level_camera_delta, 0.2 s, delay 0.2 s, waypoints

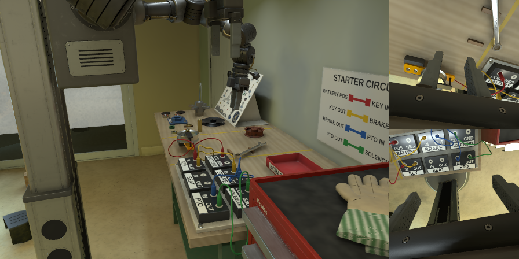R 72 34 756, 0 100 0, 29 0 -96, 110. L 157 274 1222, -17 98 -5, 26 0 -96, 34. Base. Camera 454, -1 29 96, 100 3 0

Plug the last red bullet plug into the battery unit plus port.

done
